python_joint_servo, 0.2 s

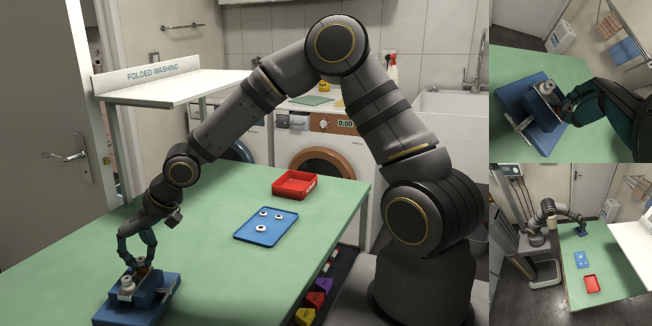R joints 28 32 42 108 -33 14 5, 534 103 81, -1 -2 -100, 89 45 -2, 12, tips 12 28 104, 20 51 105, 5 53 106. Torso joints 581. Base. Camera 35 534 512, 48 -80 -36, -87 -49 -6
arm.servo_j([0.491, 0.566, 0.727, 1.892, -0.577, 0.246, 0.094])
arm.gripper.move(0.012)
arm.move_thumb(0.012, 0.028, 0.104)
arm.move_index(0.020, 0.051, 0.105)
arm.move_middle(0.005, 0.053, 0.106)
torso.move(0.581)
base.move(0.000, 0.000, 0.000)

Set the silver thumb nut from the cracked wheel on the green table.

arm.servo_j([0.812, 0.934, 1.141, 1.729, -0.574, 0.544, -0.569])
arm.gripper.move(0.000)
arm.move_thumb(0.014, 0.036, 0.101)
arm.move_index(0.020, 0.047, 0.104)
arm.move_middle(0.005, 0.046, 0.103)
